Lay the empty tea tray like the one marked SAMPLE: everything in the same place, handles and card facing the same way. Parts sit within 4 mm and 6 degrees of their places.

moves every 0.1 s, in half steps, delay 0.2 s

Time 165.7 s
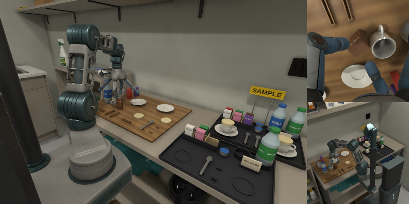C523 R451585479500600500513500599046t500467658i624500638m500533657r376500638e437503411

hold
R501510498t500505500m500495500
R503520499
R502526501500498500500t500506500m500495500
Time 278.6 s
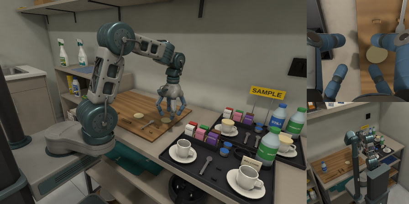C523 R527590429500600500492500600067t500457657i543500657m500543657r457500657e475503384

R489538555m500501500
R493534536
R496528518
R498516506
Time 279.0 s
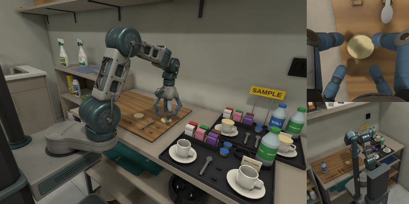C523 R524598441500600499491501600070t500456658i544500658m500544657r456500657e478506393

hold
hold
hold
R500508500
R500518500
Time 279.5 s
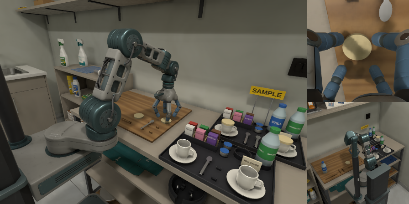C523 R524600442500600500491500600070t500456658i544500658m500544657r456500657e479506394

R500524500
R500524500
R500522500
R500518500
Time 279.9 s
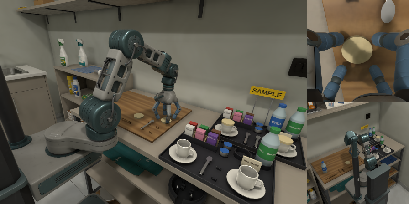C523 R524605442500600499491501600070t500456658i544500658m500544657r456500657e480507395

hold
hold
hold
Rt500505500i495500500m500495500r505500500
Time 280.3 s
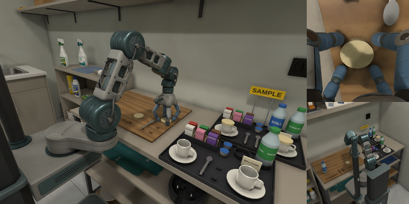C523 R524607442500600500491500600070t500456658i544500658m500544657r456500657e481508396

hold
Rt500506500i495500500r505500500
Rt500506500i495500500m500496500r505500500
Rt500506500i495500500m500496500r505500500
Rt500506500i495500500m500496500r505500500
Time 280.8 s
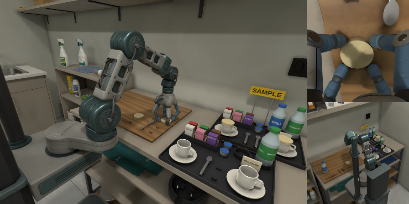C523 R524607442500600500491500600059t500462658i539500657m500540657r461500657e481508396

Rt500502499i497500499m500497499r502500499
Rt500503498i495500498m500495498r504500498
hold
Ri496500499m500496499
Rr504500499
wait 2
R500498500
R500494500
R501484498
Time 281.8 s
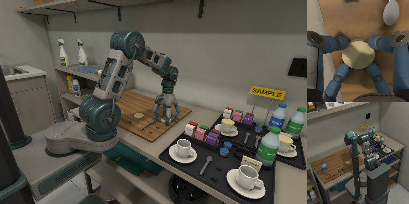C523 R524607442500600500491500600054t500465657i537500657m500538657r463500657e481508396

R502472494
R505460478502500501500
R508454461
R512450435
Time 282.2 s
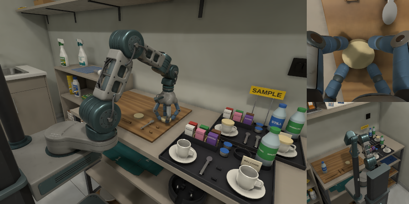C523 R525603441500600500491500600054t500465657i537500657m500538657r463500657e479506393

R513452418
R515456406500502500500
R517460400
R517464399
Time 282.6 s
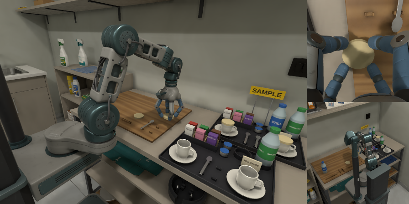C523 R527593427500600501491499600054t500465657i536500657m500538657r463500657e474503381

R517468399
R520472397498502499500
R518478397e488500452
R518482397
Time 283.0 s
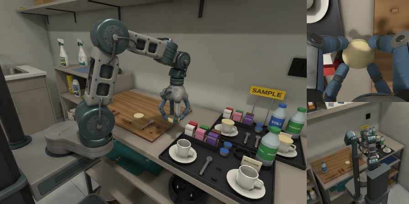C523 R531585405500600501492499600054t500465657i536500657m500538657r463500657e469501369

R517490399499502502500
R517498413
R514508429
R509518451
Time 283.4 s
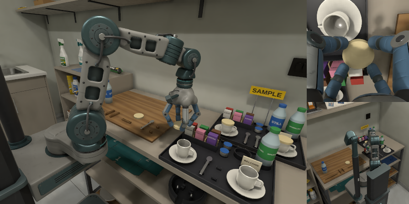C523 R535582383500600501493499600054t500465657i536500657m500538657r463500657e468501361

R505522472t500501500i496501499r504501500
R502516488
hold
hold
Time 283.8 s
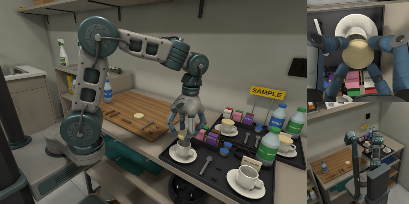C523 R536586374500600501494499600054t500465657i536500657m500538657r463500657e469502359

hold
R496510501499502489500
R490522497498502480500
R489526496498500479500
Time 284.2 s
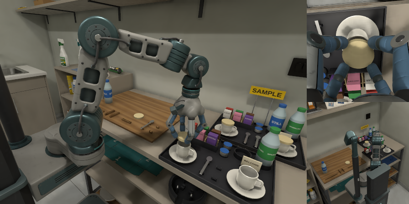C523 R537586374500600500494500600054t500464657i536500657m500538657r463500658e467501358

R494524498499500483500
R500516500
R504508499
R504506501
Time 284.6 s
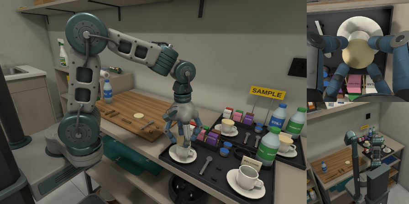C523 R535591373514599499495501600054t500464657i536500657m500538657r463500658e461500357

R504506501501500503500
R504506501501500509500
R504506499501500515500
R504506499500500519500
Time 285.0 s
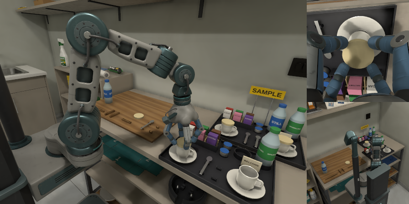C523 R536593373513599500495501600054t500464657i536500657m500538657r463500658e464501357

R503506499501500517500
R502506501
hold
R500504500499500502500
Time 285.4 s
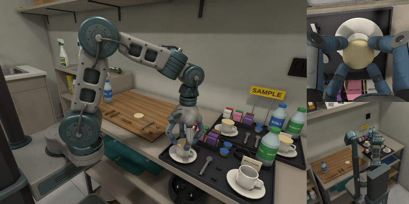C523 R537593373501600501495499600054t500465657i535500657m500538657r464500658e470502359

R500504500
hold
hold
R500502500
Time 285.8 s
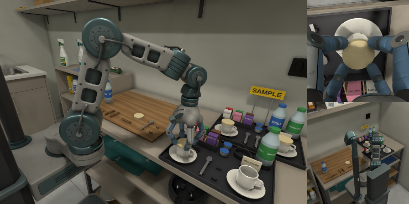C523 R537594373500600500494499600054t500465657i536500657m500538657r464500658e471502359

R501500498
R503500499
R503500499
hold
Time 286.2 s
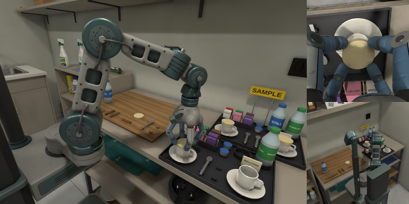C523 R537593373500600501494499600054t500464657i535500657m500538657r463500658e471502359

hold
Rt500501500i499500500m500498500r502500499
Rt500499500i501500500m500501500r499500500
Rt500498500i502500500m500502500r498500500
Rt500496500i504500500m500504500r496500500
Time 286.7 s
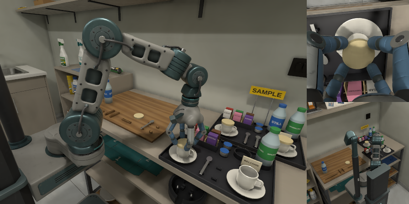C523 R537593373500600501494499600055t500464657i536500657m500538657r463500658e471502359

Rt500496500i504500500m500504500r496500500
Rm500501500
Rt500498500i502500500
hold
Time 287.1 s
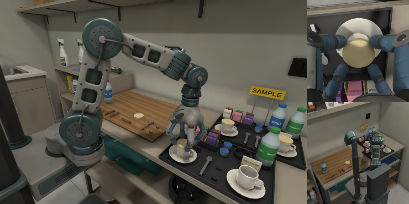C523 R537594373500600500494500600063t500459658i541500657m500541657r458500658e471502359

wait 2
Rt500498500i503500500m500502500r498500500
hold
Ri502500500
hold
R500492500
R500478500
R496470505
R491472514
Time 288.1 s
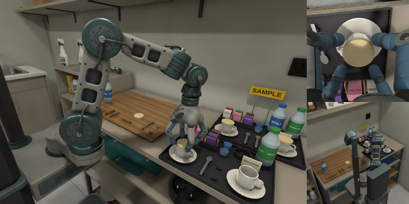C523 R537591373500600500495500600067t500457658i543500657m500543657r456500658e470502359

R480478529
R470484547500498500500
R459490565
R451494577
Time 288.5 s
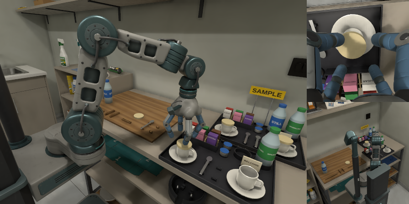C523 R533587379500600500494500600067t500457658i543500657m500543657r456500658e466501360

R446498586
R443500587500498500500
R442504589
R442506589e495500515
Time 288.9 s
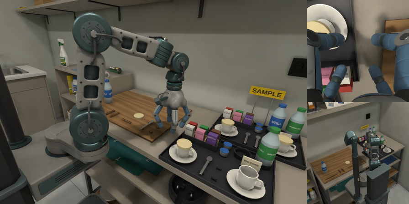C523 R522586396501600500493500600067t500457658i543500657m500543657r456500658e461499364

R442506589
R443508587
R442510589
R442512589501498503500
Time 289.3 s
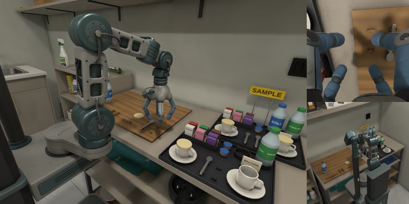C523 R510587415501600500493500600067t500457658i543500657m500543657r456500658e460499368

R443514587
R445518587500498500500
R446520586
R446522584502498501500
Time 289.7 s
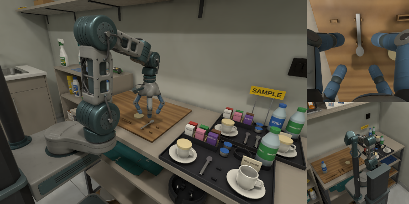C523 R497590433500600500492500600067t500457658i543500657m500543657r456500658e461499377

R451526575
R459528563
R471528545
R483528528
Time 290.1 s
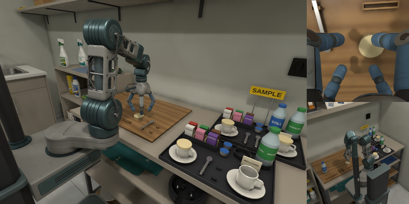C523 R487596449500600500492500600067t500457658i543500657m500543657r456500658e463500389

R491522514
hold
hold
hold
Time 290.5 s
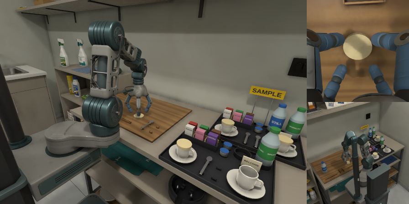C523 R484600454500600500491500600067t500457658i543500657m500543657r456500658e464501394

hold
R500510500t500499500i501500500m500501500r499500500
R500520500
R500524500
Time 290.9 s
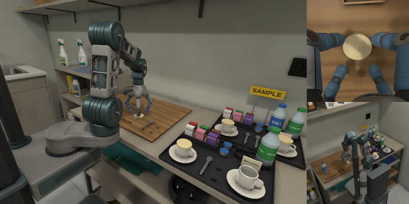C523 R485601454500600500491500600068t500457658i544500657m500543657r456500658e464501394

R500524500m500501500
R501522498
R500518500
hold
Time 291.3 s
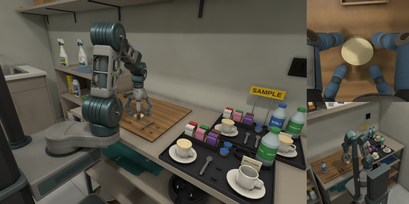C523 R485606453500600500491500600069t500456658i544500657m500544657r456500658e465501396

R500502500
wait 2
Rt500505500i495500500m500495500r506500500
hold
Rt500505500i495500500r506500500
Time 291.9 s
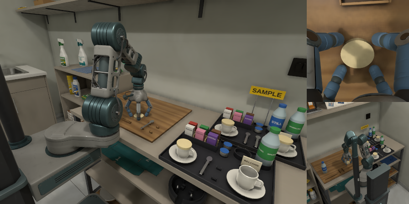C523 R485607453500600500491500600068t500457658i543500657m500544657r456500658e465502397

Rt500505500i495500500m500495500r506500500
Rt500505500i495500500r506500500
Rt500505500i495500500m500495500r506500500
Rt500502499i496500499m500497499r505500498
Rt500502499m500495499r506500498
Ri496500498r505500498
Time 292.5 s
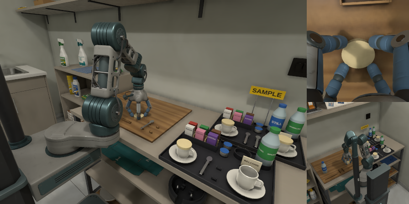C523 R485607453500600500491500600056t500463658i537500657m500538658r463500658e465502397

hold
Rm500496499
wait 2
R500500500
R500496500
R501484498
R506472494
R519466479
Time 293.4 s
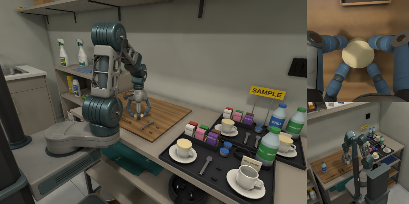C523 R485606453500600500491500600055t500463657i537500657m500538658r463500658e465501396

R533466462
R547468444
R560468429
R569470421
